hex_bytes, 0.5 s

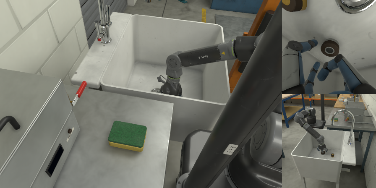R 152 808 632, -7 96 -28, 98 1 -21, 87, tips 0 -51 146, -21 0 95, 0 51 147, -51 0 147. Camera 1414, 2 75 67, 100 -2 0

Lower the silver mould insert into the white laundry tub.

60B75D2668008008006CA800800800800800800800800800800800800
